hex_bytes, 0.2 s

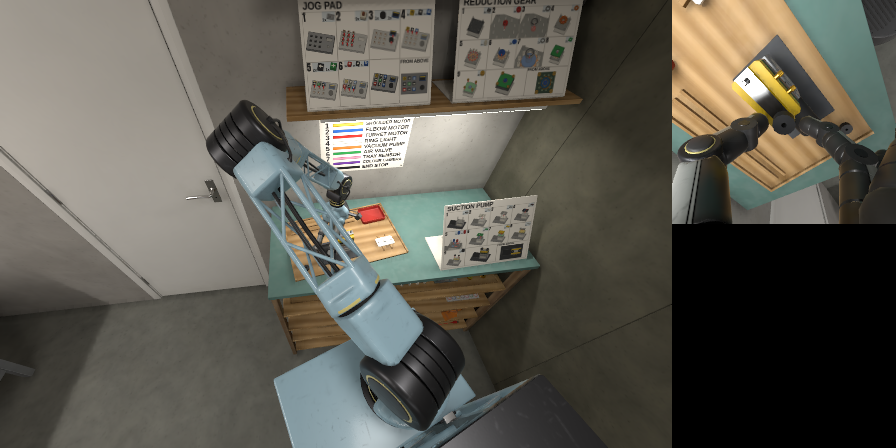R 5 883 729, 0 100 0, -46 0 -89, 36, tips 0 -31 176, 30 124 157, 0 28 178, -30 122 160. Camera 1915, 0 75 66, 100 0 0

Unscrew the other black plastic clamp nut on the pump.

800800800800800800C45800800800800800800800800800800800800
